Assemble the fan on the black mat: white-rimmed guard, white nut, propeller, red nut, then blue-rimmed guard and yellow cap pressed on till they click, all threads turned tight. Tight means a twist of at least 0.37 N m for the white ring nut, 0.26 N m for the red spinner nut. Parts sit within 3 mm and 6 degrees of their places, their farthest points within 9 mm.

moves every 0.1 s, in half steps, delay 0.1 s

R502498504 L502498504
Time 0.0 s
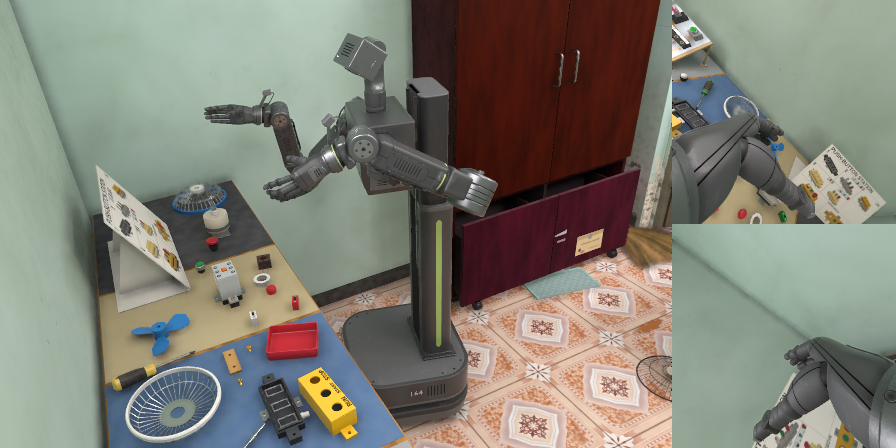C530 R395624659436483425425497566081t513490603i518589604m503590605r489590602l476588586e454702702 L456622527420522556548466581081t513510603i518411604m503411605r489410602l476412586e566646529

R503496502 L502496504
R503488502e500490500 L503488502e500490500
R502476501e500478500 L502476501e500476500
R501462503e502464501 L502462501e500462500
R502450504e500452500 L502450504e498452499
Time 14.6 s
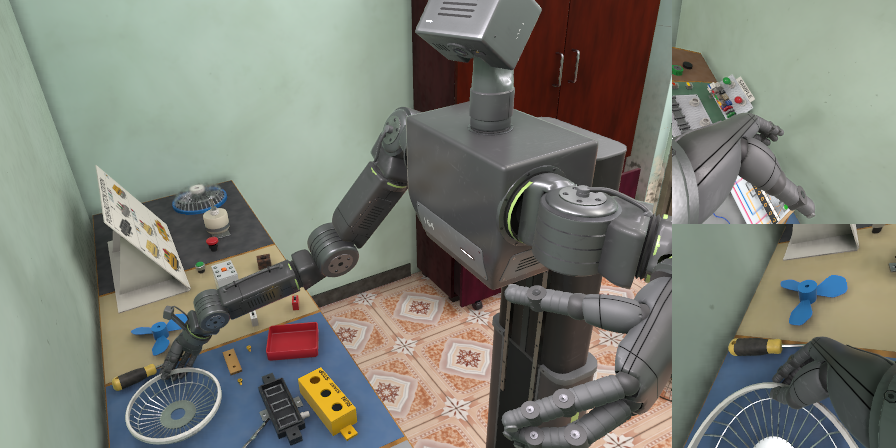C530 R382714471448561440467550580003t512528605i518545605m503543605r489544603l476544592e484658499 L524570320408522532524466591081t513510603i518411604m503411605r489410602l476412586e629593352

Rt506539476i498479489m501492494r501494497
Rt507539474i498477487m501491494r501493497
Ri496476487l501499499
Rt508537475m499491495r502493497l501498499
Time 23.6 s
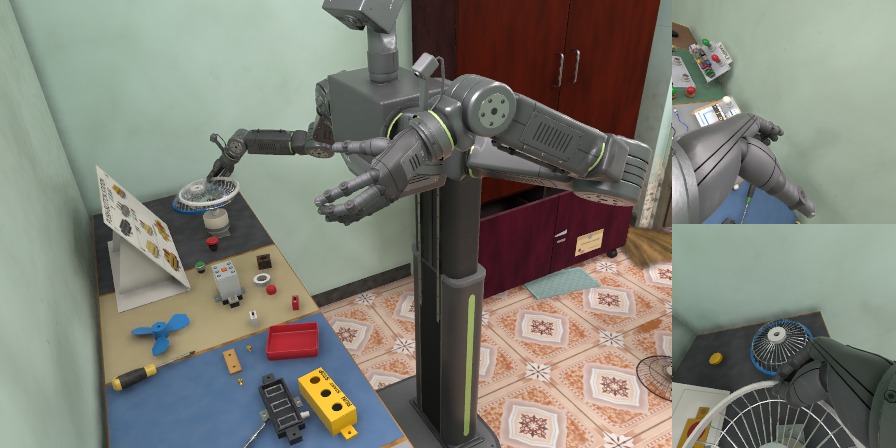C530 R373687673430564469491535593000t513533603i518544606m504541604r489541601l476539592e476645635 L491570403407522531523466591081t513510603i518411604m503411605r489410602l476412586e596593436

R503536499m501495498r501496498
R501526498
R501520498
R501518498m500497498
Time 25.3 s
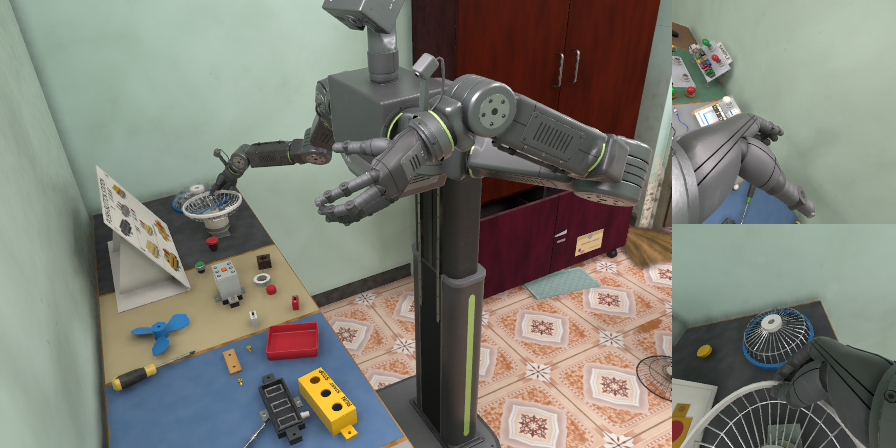C530 R373698672430564470491534594001t513531604i518546606m504542605r490542601l476540592e473648631 L491570402407522531523466591081t513510603i518411604m503411605r489410602l476412586e596593436

Rt500495499i500507499m500508500r500508500l500506500
Rt500490501i500510500m500511501r500509500l500515500
Rt500490501i500508500m500510501r500509500
Rt500496501r500507501l500508500
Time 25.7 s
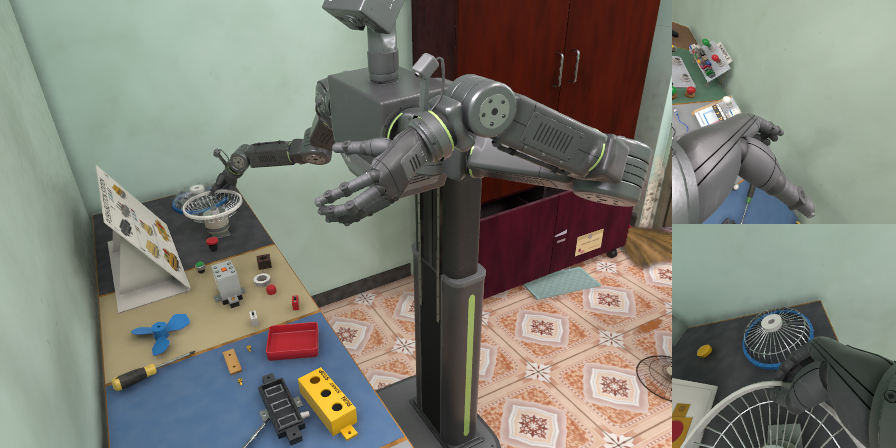C530 R373698672430564470491534594012t513526603i518552605m504550605r490549601l476547592e473648631 L491570402407522531523466591081t513510603i518411604m503411605r489410602l476412586e596593436

R502496501t500498500i500503500m499504500r500507501l501507500
R505494503m499503500
R509484508
R516472512l500501500e522488518
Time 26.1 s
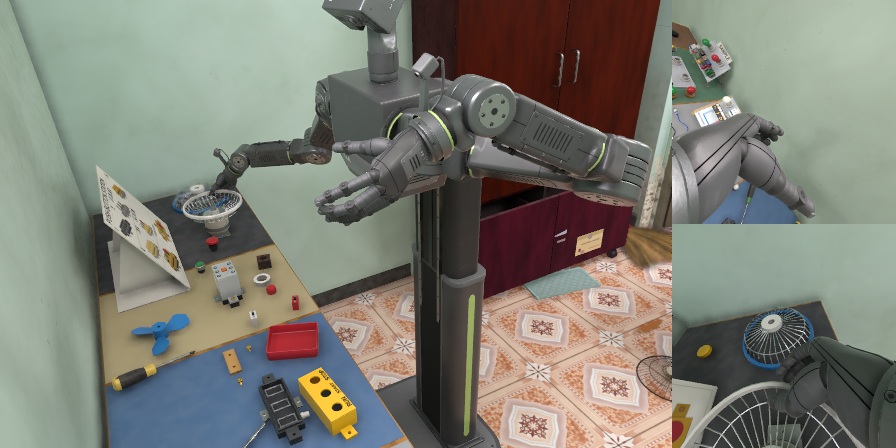C530 R373698673430564470491534594023t513521604i518557605m503557605r489557602l477559592e473648631 L491570402407522531523466591081t513510603i518411604m503411605r489410602l476412586e596593436

R525458516
R534446517501498498500
R540442509504494498500t500494501i499506500m500506500r500506500l500506500
R545446488508488495500t500489501i499511500m500512500r500511500l500512500
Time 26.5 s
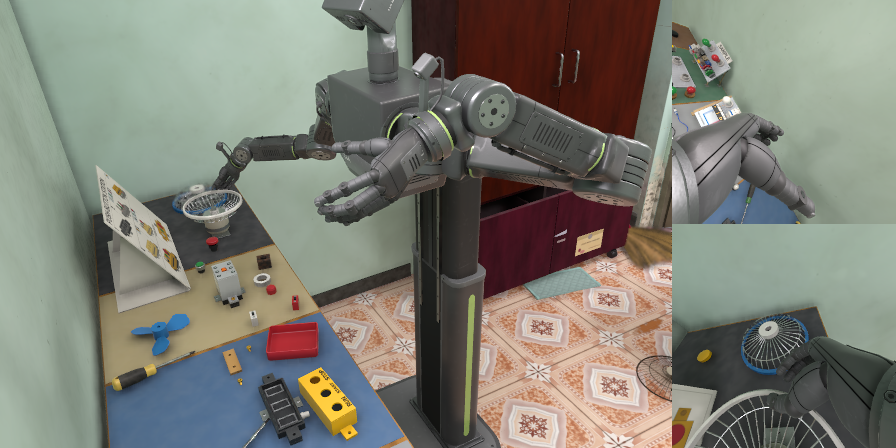C530 R377692675430565470491534594025t513520604i518558605m503558605r489558602l477560592e478646635 L491570403407522531523466591081t513510603i518411604m503411605r489410602l476412586e596593436

R546460461513480494500t500484500i500516500m500516500r500515500l500516499
R544476431516472494500t500487500i500513500m500513500r500513500l500512499
R543490409520466491500e569500503
R542500396523462491500e566500501
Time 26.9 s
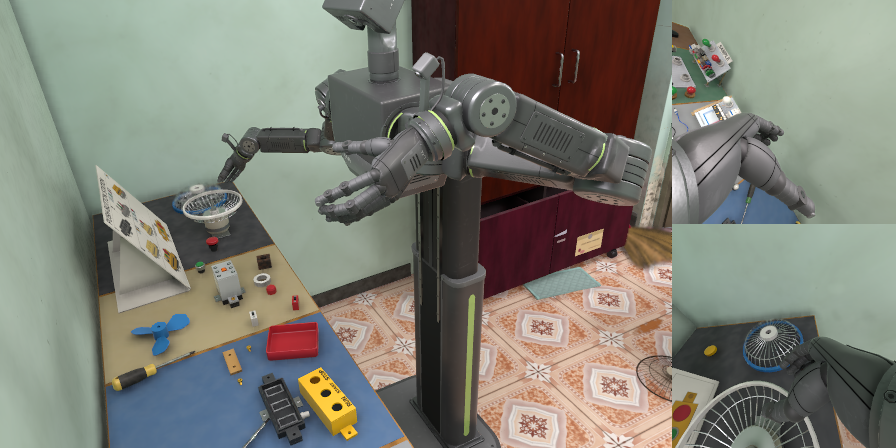C530 R384685670435569468483528594054t513506605i518573606m503573606r489573603l477576591e488645637 L492569403407522531523466591081t513510603i518411604m503411605r489410602l476412586e596593436

R542506392524460489500e561498501
R542508389523460491500e553498498
R542510389523460491500e549496498
R540510388523460491500e542494498
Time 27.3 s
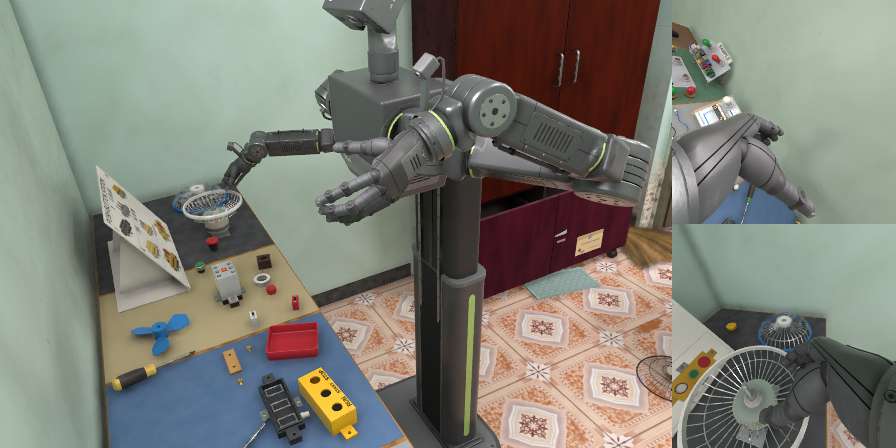C530 R392685653446577465465517592060t513503605i518576606m503576605r489576603l477577591e499645637 L492570402407522531523466591081t513510603i518411604m503411605r489410602l476412586e596593436

R540510388524460489500e536494499
R540510388522460488500e528494501
R540512388522460488500e523494501
R542516389522460488500e516496501
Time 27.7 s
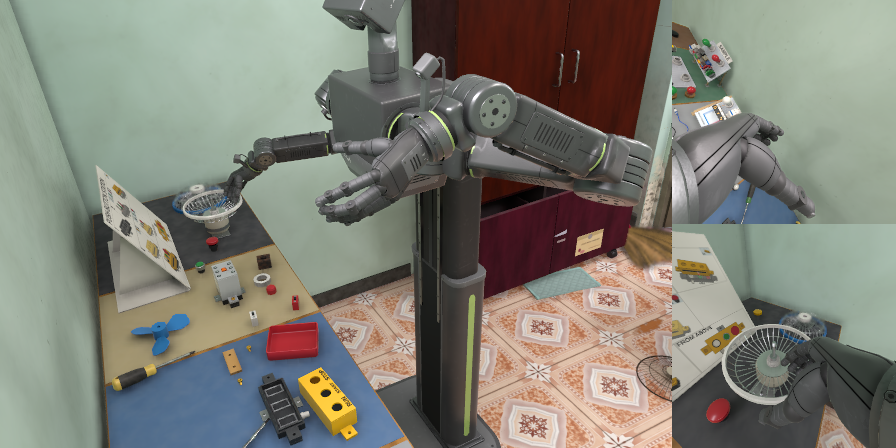C530 R399687635459584466446507584060t513503605i518576606m503576605r489576603l477577591e505644637 L492570402407522531523466591081t513510603i518411604m503411605r489410602l476412586e596593436

R542520389524460489500e510498499
R542524389523460491500e504500498
R539526390523460491500
R539528390521460490500
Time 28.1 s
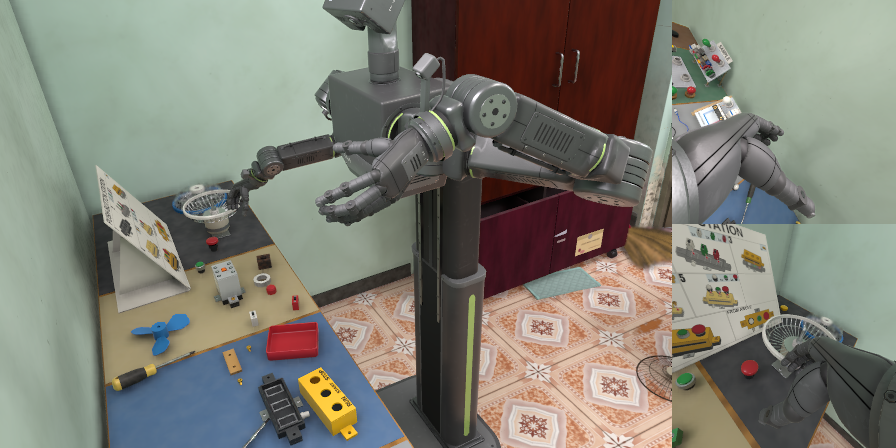C530 R406690616472591470429501570060t513503605i518576606m503576605r489576603l477577591e507644636 L492570402407522531523466591081t513510603i518411604m503411605r489410602l476412586e596593436

R540528393522462488500
R540528393522462488500e477514492
R540530393524462489500e470518491
R540530393524460489500
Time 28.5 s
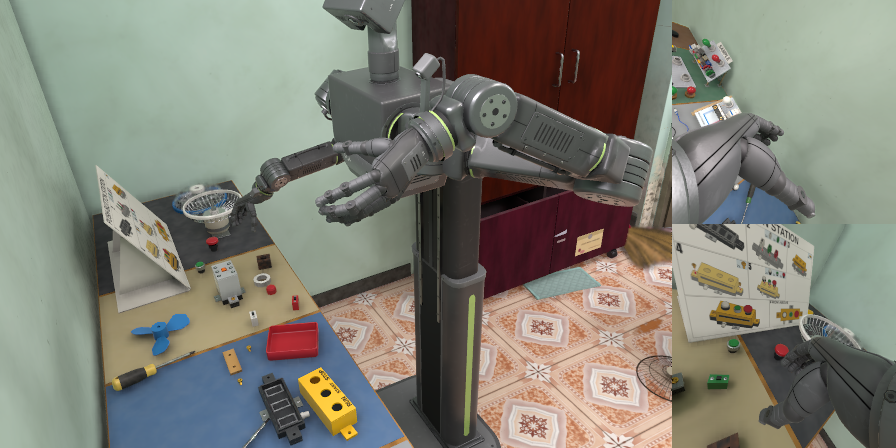C530 R413695598483596478415497553060t513503605i518576606m503576605r489576603l477577591e506647635 L492570402407522531523466591081t513510603i518411604m503411605r489410602l476412586e596593436

R540532393524460489500
R539534394522460488500
R537538400521462490500
R533540410518466490500
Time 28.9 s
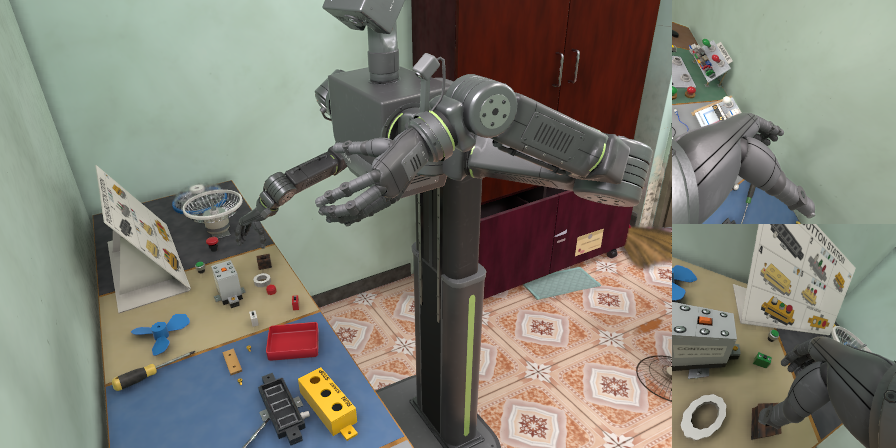C530 R420701581493599489405497532060t513503605i518576606m503576605r489576603l477577591e500651631 L492570402407522531523466591081t513510603i518411604m503411605r489410602l476412586e596593436

R527536427514472492500
R519528448511480493500
R513518468508486495500
hold
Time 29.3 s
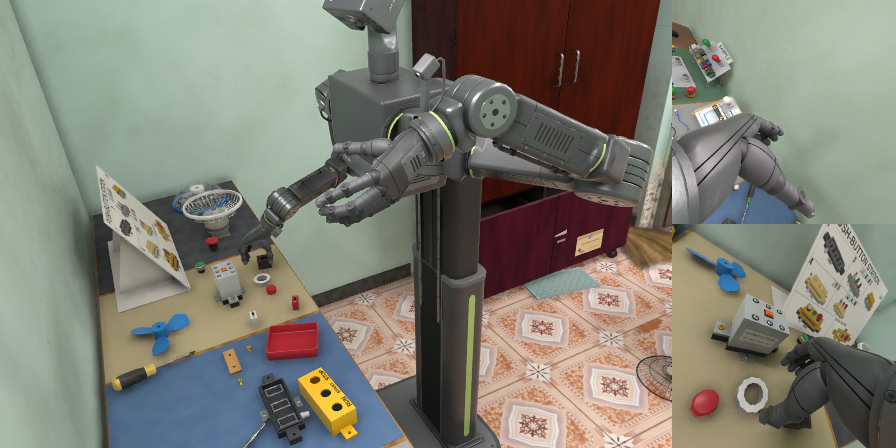C530 R425707568499600499401499515060t513503605i518576606m503576605r489576603l477577591e496657624 L492570402407522531523466591081t513510603i518411604m503411605r489410602l476412586e596593436

hold
hold
hold
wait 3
R498502503
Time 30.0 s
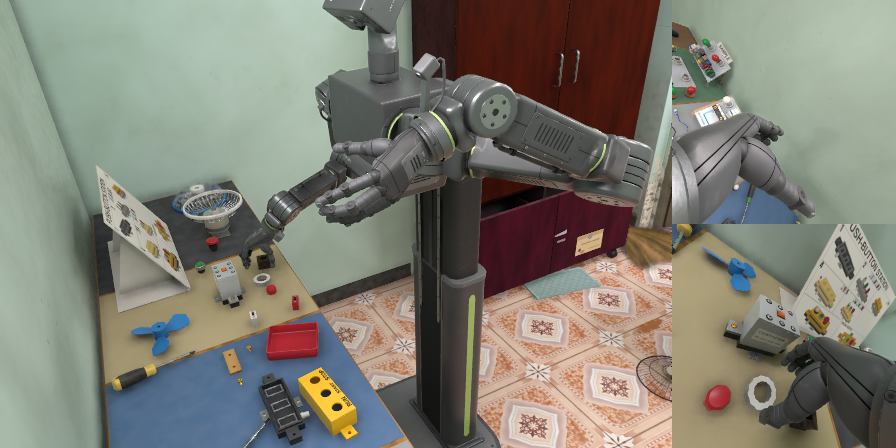C530 R426708566500600500401500512060t513503605i518576606m503576605r489576603l477577591e496658623 L492570402407522531523466591081t513510603i518411604m503411605r489410602l476412586e596593436

hold
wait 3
Rt500499500i500502500m500501500r500499500
Rt500495500i501506500m501504500r500485497l501494502
Rt500490499i502511499m501509500r501465483l504472499
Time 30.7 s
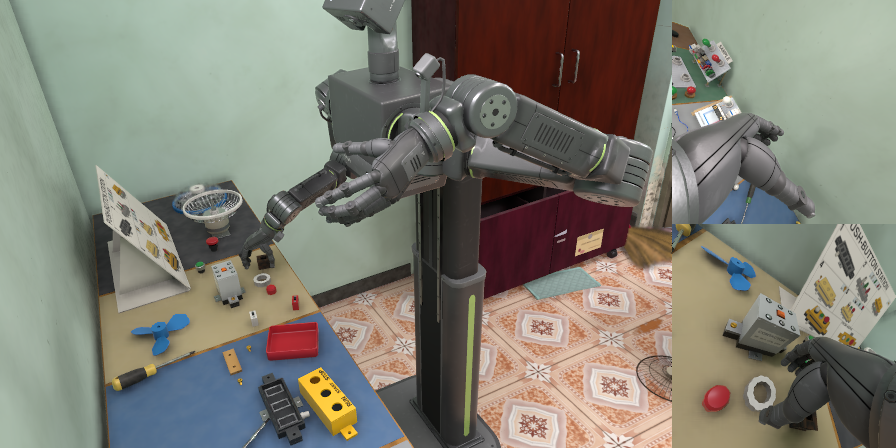C530 R426708566500600500401500512061t513503605i518576606m503576605r489576603l477577591e496658624 L492570402407522531523466591081t513510603i518411604m503411605r489410602l476412586e596593436

Rt500488499i502508500m502512500r502460462l506456481
Ri502507499m502510500r502474459l504464463
Rr501491473l501484461
Rl500498477
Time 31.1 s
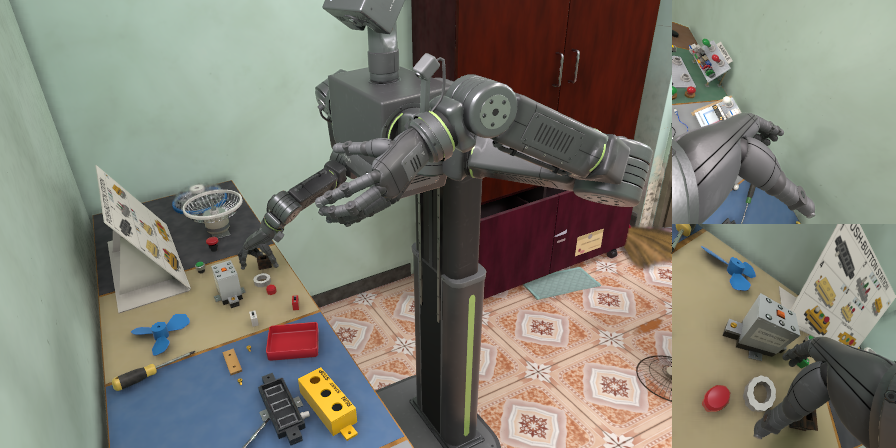C530 R426708566500600500401500512081t513491604i520587605m505588606r491534569l482534574e496658624 L492570402407522531523466591081t513510603i518411604m503411605r489410602l476412586e596593436

Ri500501500l500500493
Rt500507501i500497501m500497500r500500496l501500497
R501504503t500509501i500492501m500492500
R501508503t500508501i500488501m500489500e496498502
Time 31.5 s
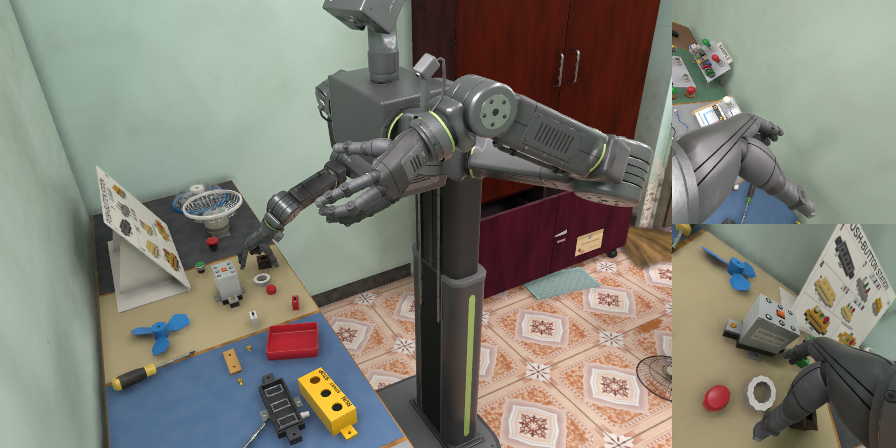C530 R426708566500600500401500512081t513491604i520588605m506589606r491533558l482532552e496658624 L492570402407522531523466591081t513510603i518411604m503411605r489410602l476412586e596593436

R501516503t500506500m500489499e497500501
R499520502t500505500m500496499e498502499
R499524502i500501499m500497500e502502497
R499524502t500504500m500498500e503502495
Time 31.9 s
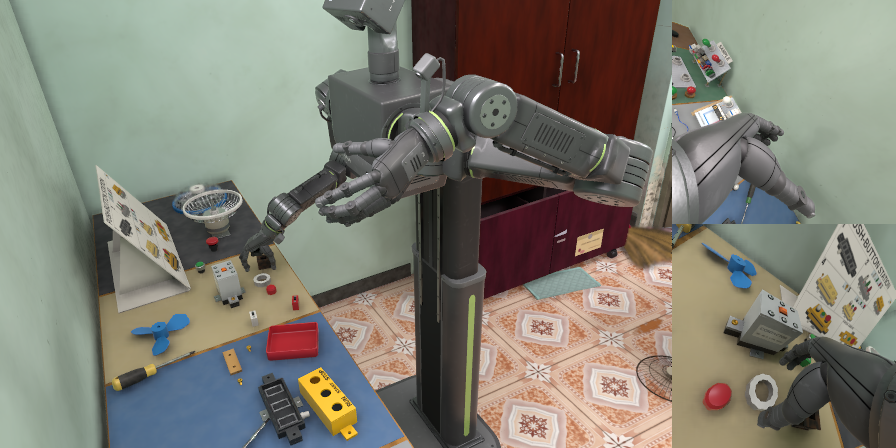C530 R426710566500600501401500512063t513501604i520576606m506577605r491533555l482532550e495658624 L492570402407522531523466591081t513510603i518411604m503411605r489410602l476412586e596593436

R499526502t500501500i500500499m500499500e503502495
R499528502e503504495
R501530503i500499500e504506493
R501532503e504506493
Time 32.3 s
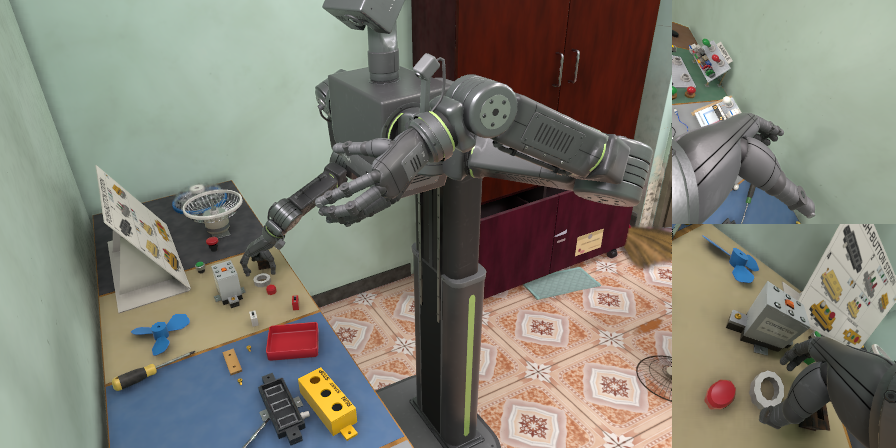C530 R426714566500600500401500512060t513503604i520576605m506576605r491533555l482532550e496658623 L492570402407522531523466591081t513510603i518411604m503411605r489410602l476412586e596593436

R502530501e503506492
R500524500
R500514500
R499508502
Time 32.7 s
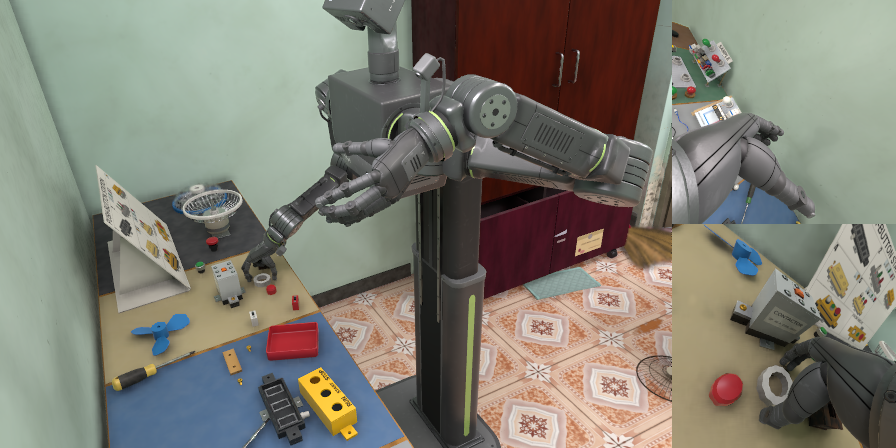C530 R426719566500600500401500512060t513503604i520576606m506576605r491533555l482532550e496659621 L492570402407522531523466591081t513510603i518411604m503411605r489410602l476412586e596593436

hold
Rt500503500i500498500m500497500
Rt500506500i500496500m500495500
Ri500496500
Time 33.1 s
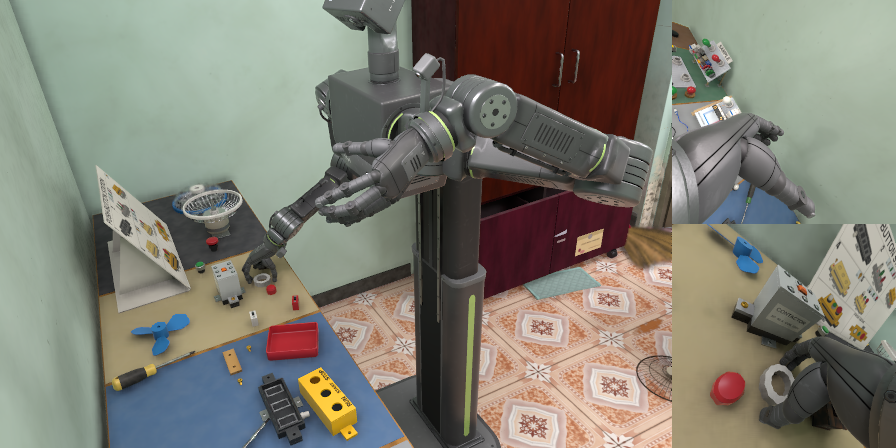C530 R426720566500600500401500512058t513504604i520575606m506575605r491533555l482532550e496660621 L492570402407522531523466591081t513510603i518411604m503411605r489410602l476412586e596593436

Rt500505500i500496500m500495500
Rt500505500i500496500m500495500
Rt500505500i500496500m500495500
Ri500495500m500495500
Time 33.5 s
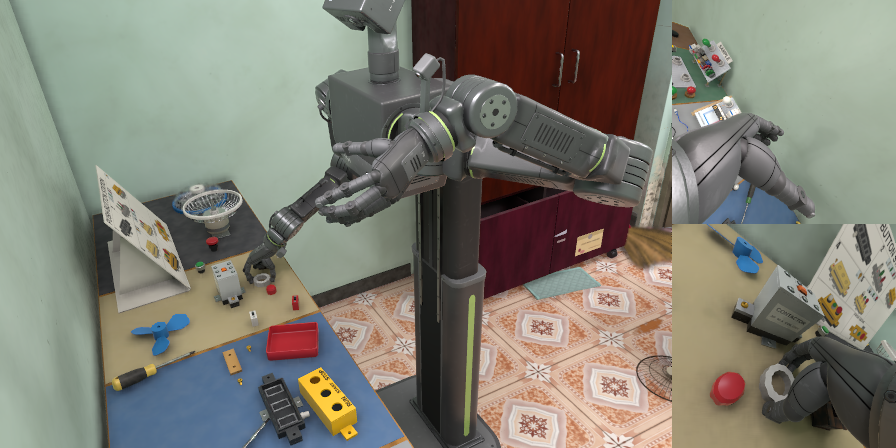C530 R426720566500600500401500512046t513510604i520570606m506569605r491533555l482532550e496660621 L492570402407522531523466591081t513510603i518411604m503411605r489410602l476412586e596593436

Rt499499500i500495500m500501500
Rt500505500i500498500m500498500
Rt501518497i499493499m500492498r500501498l500501499
Rt503531493i499487498m499486497r500500497l501500498
Rt503533490i498484497m499484495l501500498
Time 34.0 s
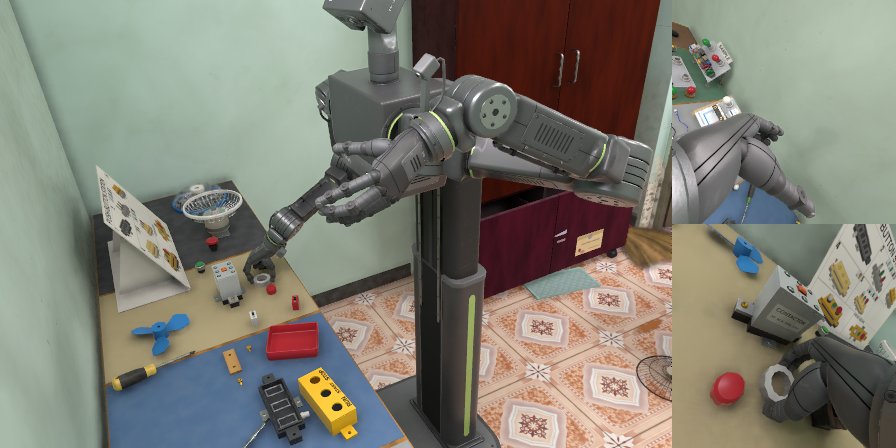C530 R426720566500600500401500512044t513511605i520568606m506568605r491534555l482533550e496660621 L492570402407522531523466591081t513510603i518411604m503411605r489410602l476412586e596593436

Rt503533490i498482497m499482495r500500498l501500498
Rr500500498l500500498
Rr500500498l500500498
Rr500500498l500500498
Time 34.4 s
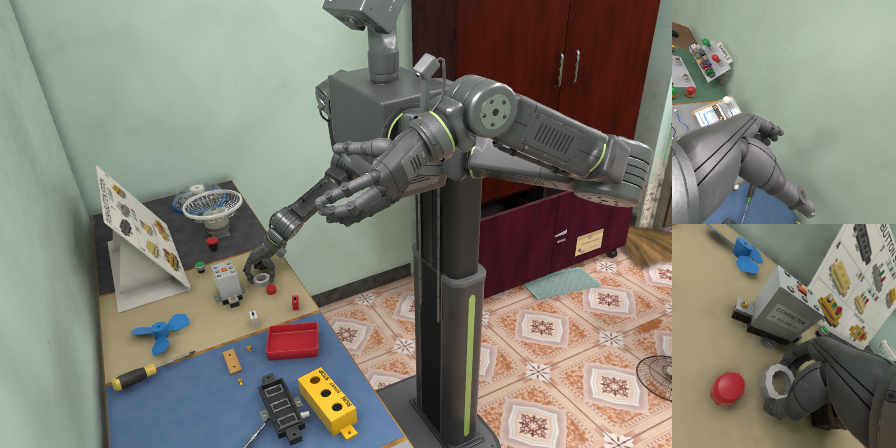C530 R426720566500600500401500512041t513513605i520567605m504567605r492533552l482533547e496660621 L492570402407522531523466591081t513510603i518411604m503411605r489410602l476412586e596593436

hold
Rr500500498l500501498
hold
R501496503
R501488503t502533489r500501498l500501499
R499476502500498500500
R499462502500492500500
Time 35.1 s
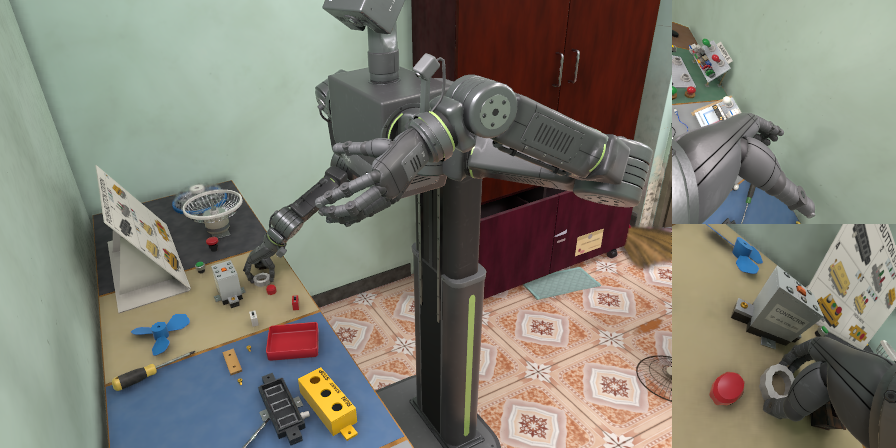C530 R426720566500600500401500512041t513513605i520567605m504567605r492533549l482534544e496659621 L492570402407522531523466591081t513510603i518411604m503411605r489410602l476412586e596593436

R498454503500484500500
R498450503498472499500
R495450504500464500500r500501499l500501499
R495450504500458500500
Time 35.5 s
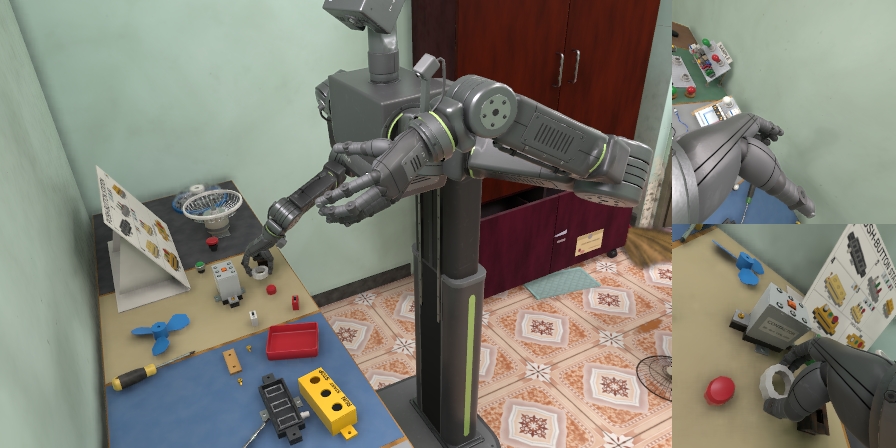C530 R426713567500600500400500504041t513513604i520567606m504567605r492534548l482534543e494656626 L492570402407521531523466591081t513510603i518411604m503411605r489410602l476412586e596593436

R495452504500454500500e450436563
R495454504498452499500
R494458506498452499500t501533489i499482496m501482495r500501500
R490458508498452499500
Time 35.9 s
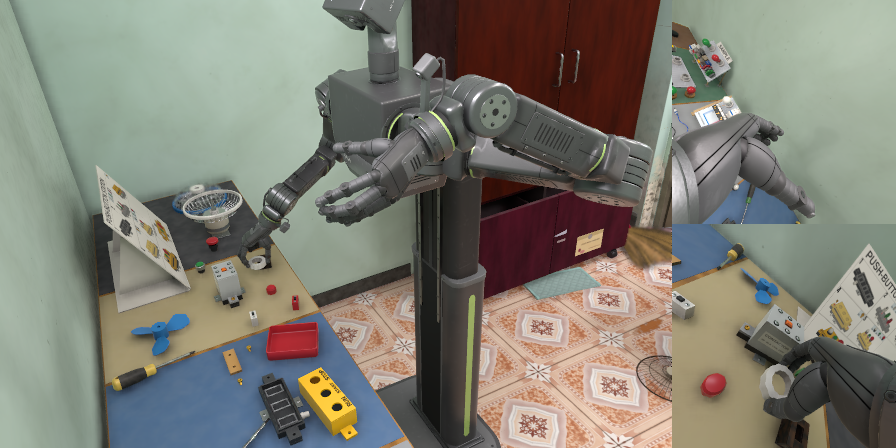C530 R425705567500600500402500478041t513513604i520567606m504567605r492535547l481535542e487647636 L492570402407521531523466591081t513510603i518411604m503411605r489410602l476412586e596593436

R485462512500452500500
R479464515500452500500
R475468520500452500500
R473470521498452499500
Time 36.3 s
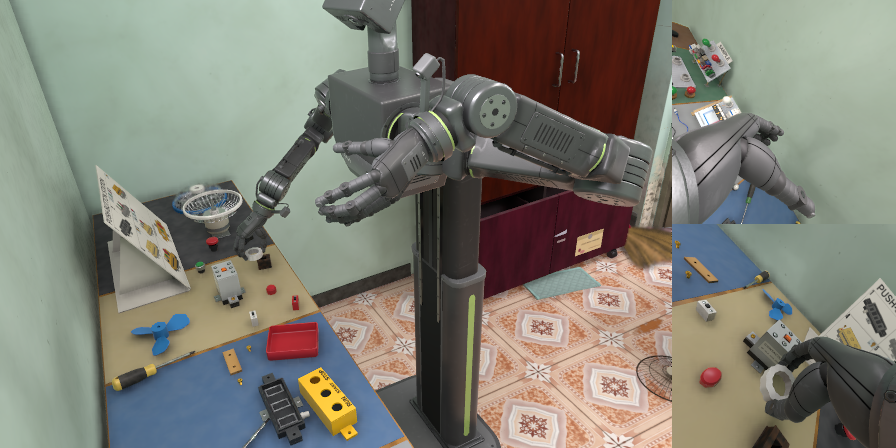C530 R423698569500600500412500452041t511513604i521566605m506567605r492536547l481535542e477633644 L492570402407521531523466591081t513510603i518411604m503411605r489410602l476412586e596593436

R473472521498452499500t505533490i497484497
R470472521498452499500
R470470521500452500500
R471470524500454500500
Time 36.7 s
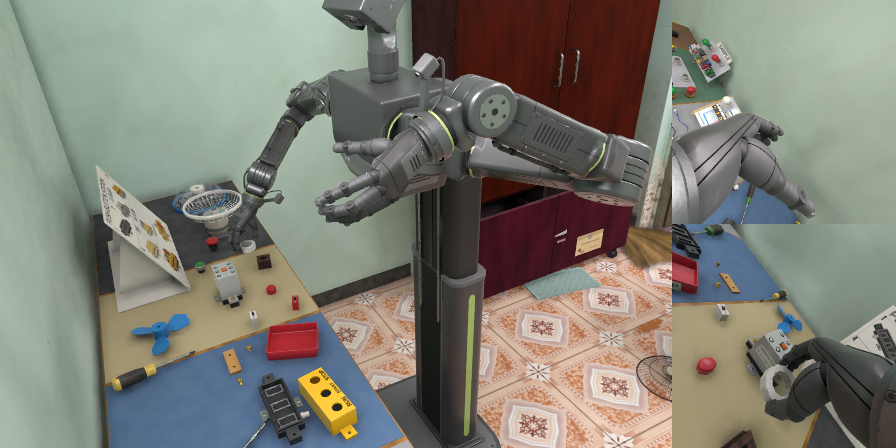C530 R418694572500600500429500429041t511513604i520566605m506567605r492536547l481535542e465616648 L491570402407522531523466591081t513510603i518411604m503411605r489410602l476412586e596593436

R471470524500454500500
R470470526500454500500
R469470523500454500500
R470470521499452502500t505534490
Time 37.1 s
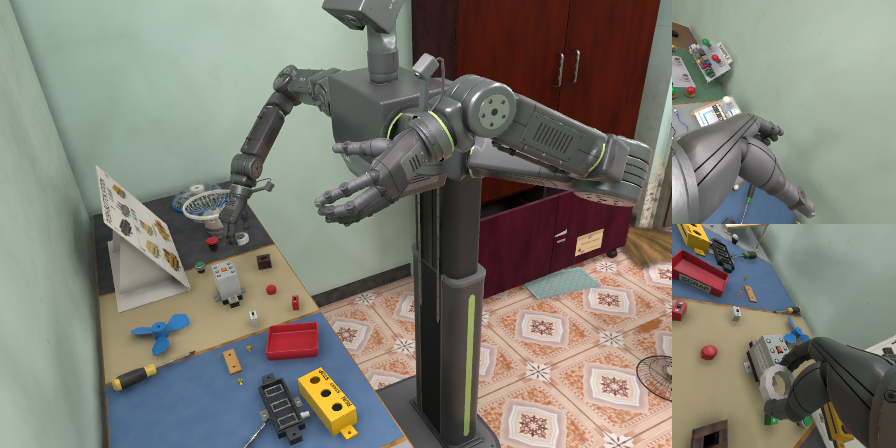C530 R413689576500600501451501413042t512513604i520566605m506567605r492536547l481535542e458604647 L491570402407522531523466591081t513510603i518411604m503411605r489410602l476412586e596593436

R472472518497454501500
R476472516497456501500
R481478514498464499500
R486482510498472499500
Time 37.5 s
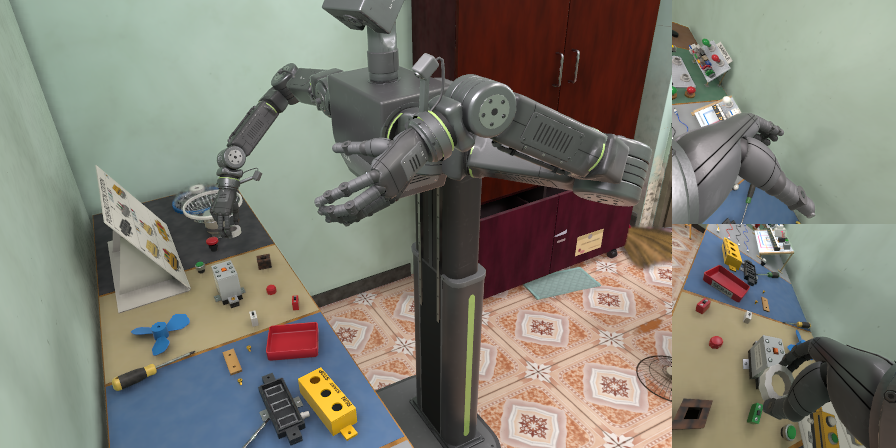C530 R408684579500600501475501403042t514512605i520567605m506567605r492536547l481535542e458604647 L491570402407522531523466591081t513510603i518411604m503411605r489410602l476412586e596593436

R493488507498482499500
hold
hold
hold
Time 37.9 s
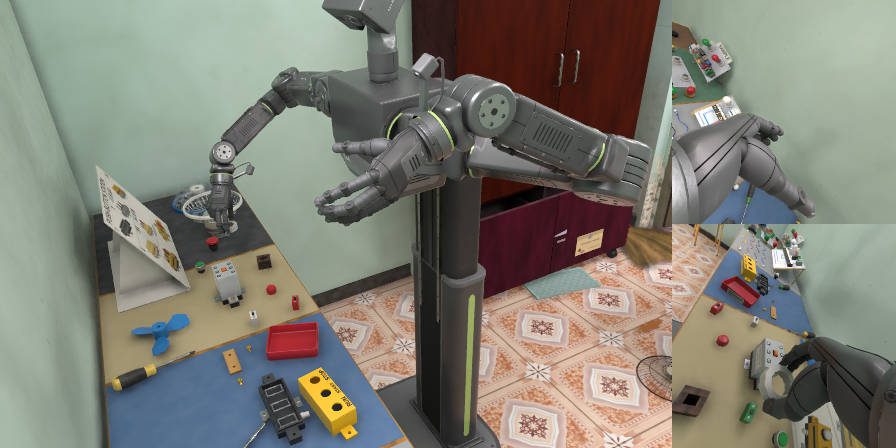C530 R406682581500600500487500401042t514512605i520567605m506567605r492536547l481535542e457606646 L491570402407522531523466591081t513510603i518411604m503411605r489410602l476412586e596593436

hold
hold
Rt502534489m499484495
hold
R503500499
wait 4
B500495500
B500485500
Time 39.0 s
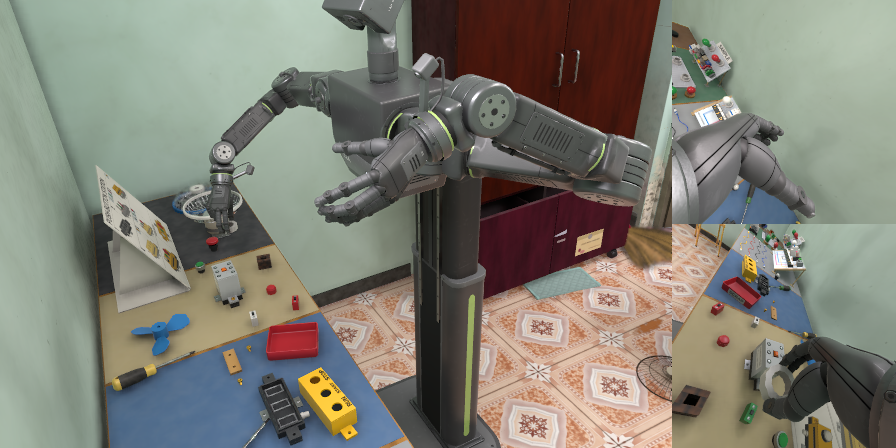C530 R406682580500600500488500401041t514513604i519567605m505567605r492536547l481535542e457606646 L491570402407522531523466591081t513510603i518411604m503411605r489410602l476412586e596593436

B500473500
Rt501534490i499483497 B499463501
B499454501
B499448500
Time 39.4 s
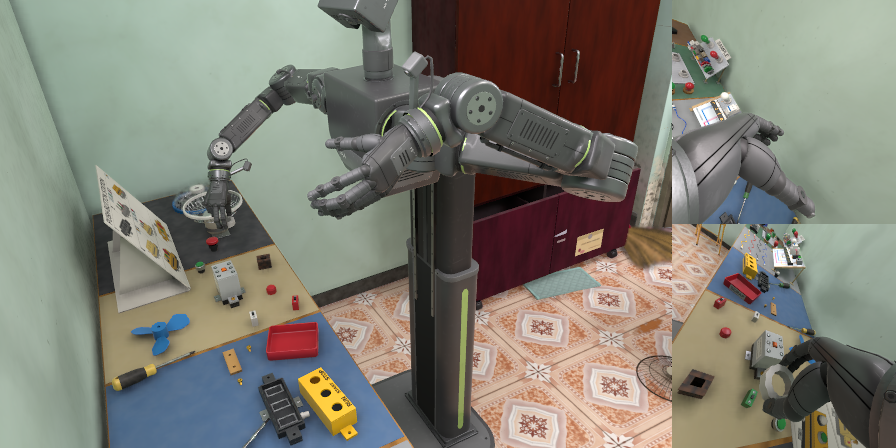C530 R403682589500600500488500401041t514513604i520567605m505567605r492536547l481535542e453606656 L488570411407521531523466591081t513510603i518411604m503411605r489410602l476412586e592593445

B499443500
B499439501
B499438501
B499439501
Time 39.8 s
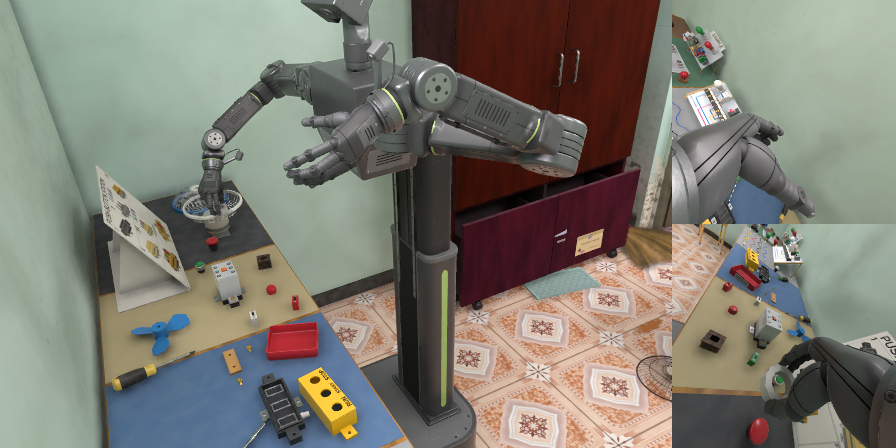C530 R393682612500600500488500401041t512512604i520566605m505567605r492536547l481535542e444606679 L479570434407521531522466591081t513510603i518411604m503411605r489410602l476412586e583593468

B499442501
B500447500
B500454500
R503498495502500501500 B499462500
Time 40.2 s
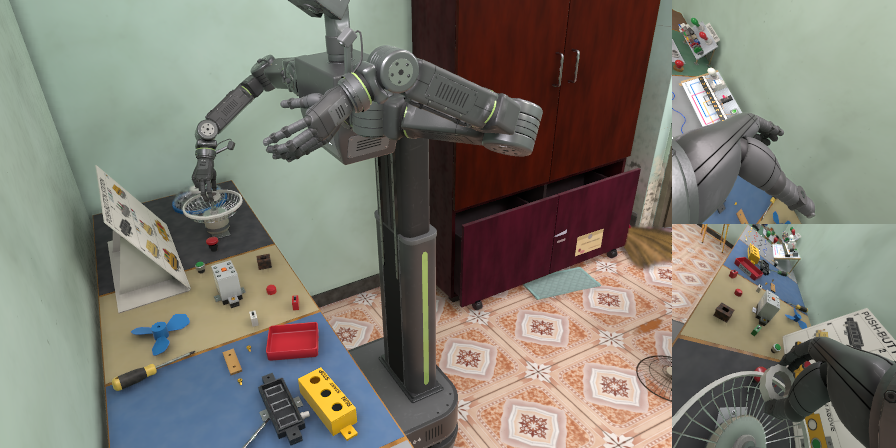C530 R383682636501600499488499401041t512512604i520566605m505567605r492536547l481535542e434606702 L469569459407522531522466591081t513510603i518411604m503411605r489410602l476412586e573593492

B499472501
B500482500
Rt504534489
hold
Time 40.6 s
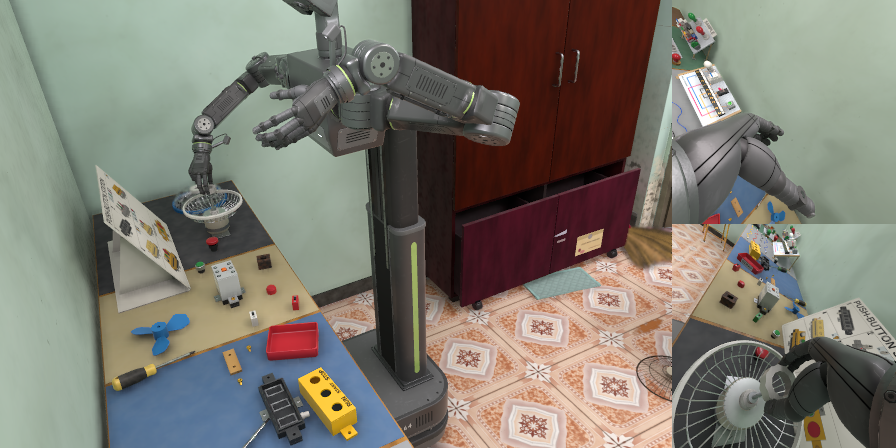C530 R378682648500600500488500401041t512512604i520566605m505567605r492536547l481535542e429606714 L464569471407522530522466591081t513510603i518411604m503411605r489410602l476412586e568593504

hold
hold
hold
hold
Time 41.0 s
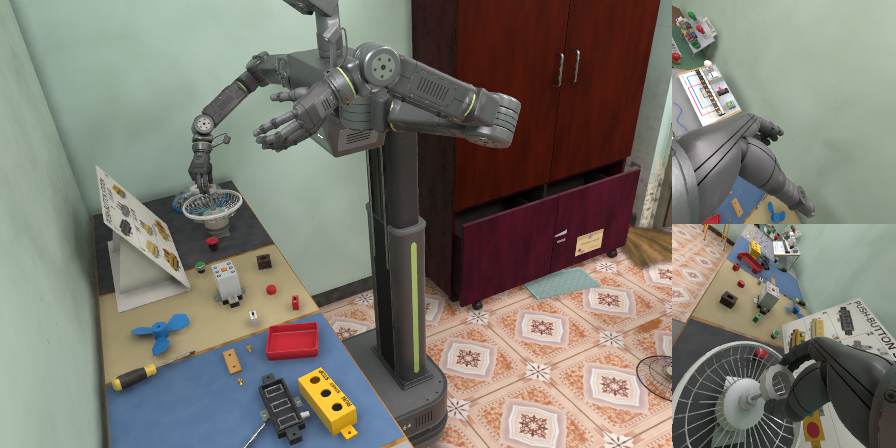C530 R378682647500600500488500401041t512513604i520566605m505567605r492536547l481535542e429606714 L464570469407521531522466591081t513510603i518411604m503411605r489410602l476412586e568593504

hold
hold
hold
R503504499
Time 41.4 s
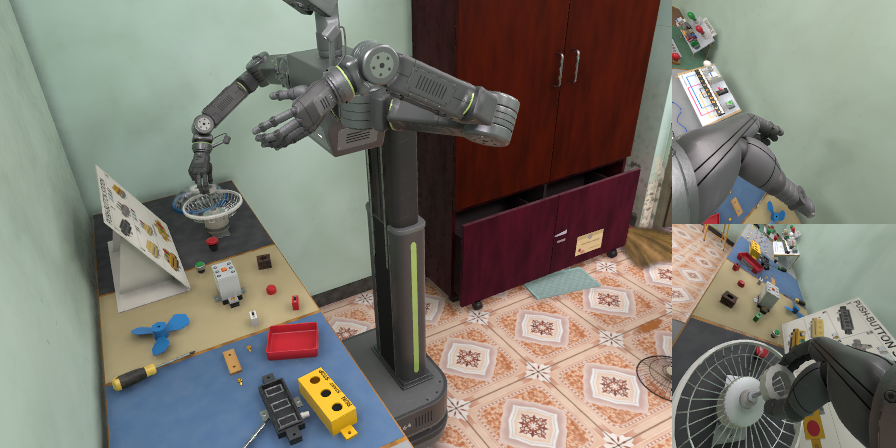C530 R378682648500600500488500401041t512513604i520566605m505567605r492536547l481535542e429606714 L464569471407522531522466591081t513510603i518411604m503411605r489410602l476412586e568593504

R503512502
R504526505
R504540505
R503554502
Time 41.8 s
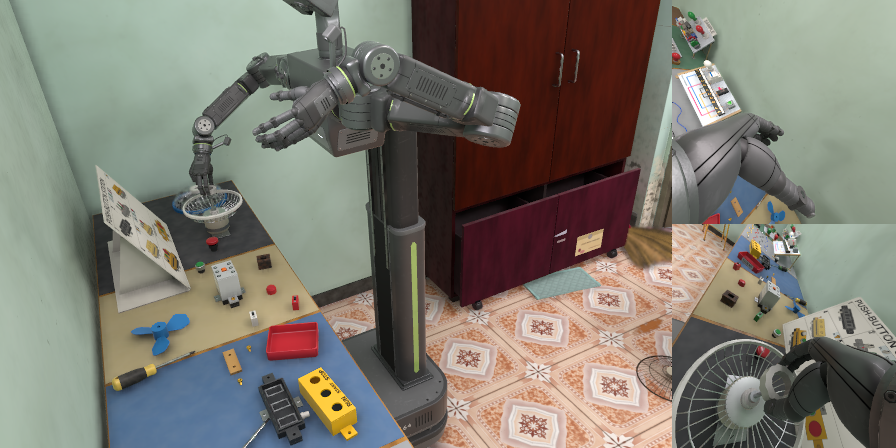C530 R378684648500600500488500401041t512513604i520566605m505567605r492536547l481535542e429608714 L464570470407522531522466591081t513510603i518411604m503411605r489410602l476412586e568593504

R502564501
R503566499
R502560501
R502546501
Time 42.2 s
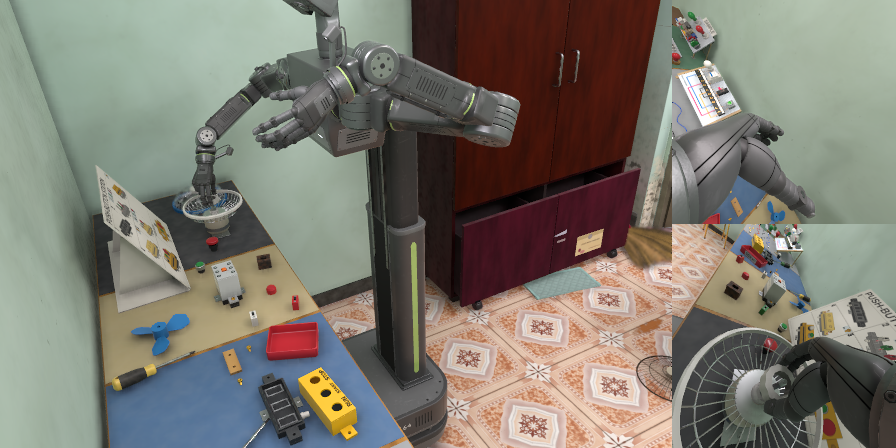C530 R378694648500600500488500401041t512513604i520566605m505567605r492536547l481535542e430617712 L464570470407522531522466591081t513510603i518411604m503411605r489410602l476412586e568593504

R502532501
R502518501t505534489
R500510500500506500500
R502506501502534501500
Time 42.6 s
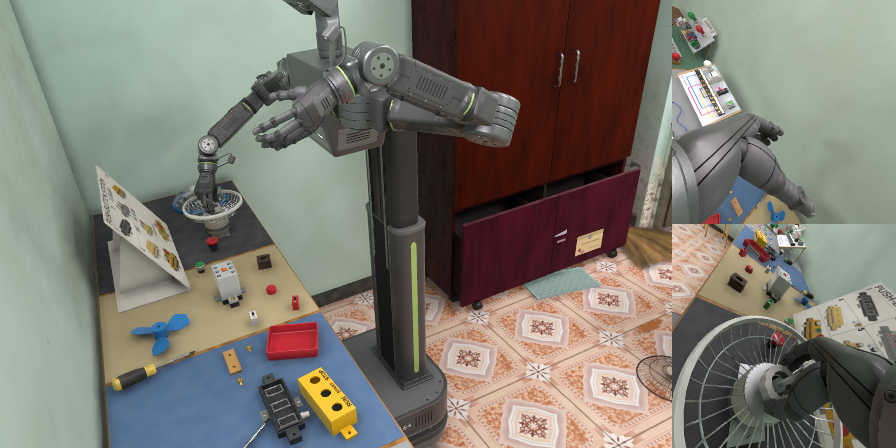C530 R378701648500600500488500401041t513513604i520566605m505567605r492536547l481535542e431622710 L464570470407522531522466591081t513510603i518411604m503411605r489410602l476412586e568593504

R502504501502566501500
R503504502502586501500e512464519
R506504499498592499500e530496517
R505502496496594500500
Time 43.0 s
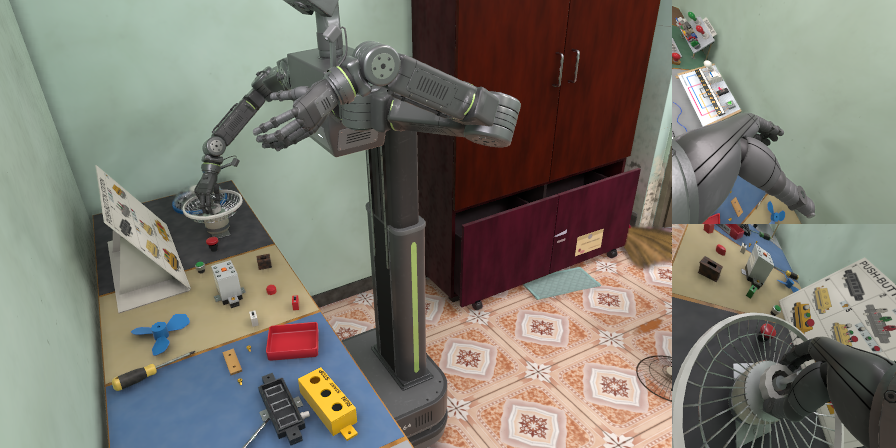C530 R378701649500600502460502408041t514513604i520567605m505567605r492536547l481535542e431618712 L464570470407521531522466591081t513510603i518411604m503411605r489410602l476412586e568593504

R502502497496600502500e592594497
R500502500498606503500
R500502504501608503500t506531491i498486497m500485496
R500500504501588503500t503515498i499494499m500493499
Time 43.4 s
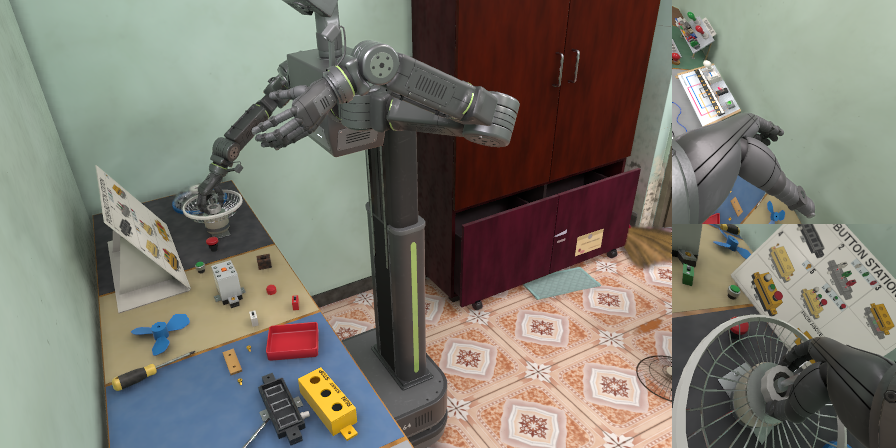C530 R378701648501600500419501442041t511512604i520566605m505567605r492536547l481535542e443629713 L464569471407522531522466591081t513510603i518411604m503411605r489410602l476412586e568594504

R501500503502554501500t499500500i500499500m499500500
R509498496t499499500i500501500m500501500
R521494492t500498500i500501500m500501500
R521494504t501498500i500502500m500501500
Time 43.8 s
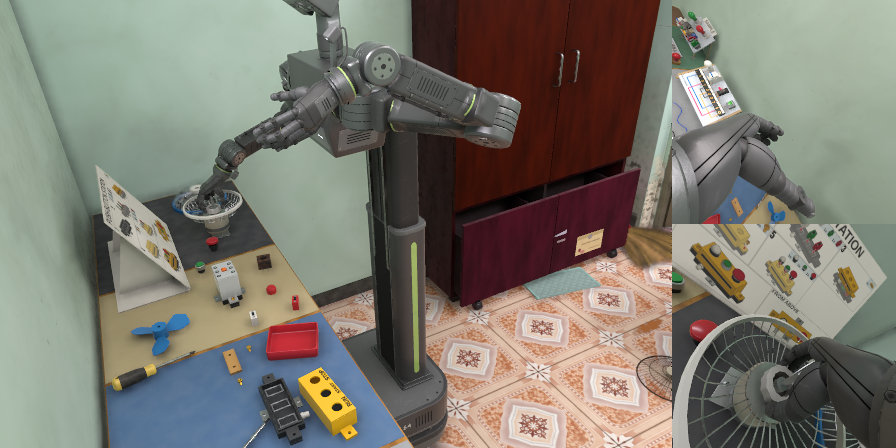C530 R379701648500600500403500476045t510511604i520568605m505569605r492536547l481535542e454643706 L464570470407522531522466591081t513510603i518411604m503411605r489410602l476412586e568594504

R513494525t500496500i500502500m500501500
R509496541t501491500i500506500m500504500r500500503l500499503
R512496548t501493500i499504500m500503499r500499503
R521498549t502496500m500503499r500498506l500499504
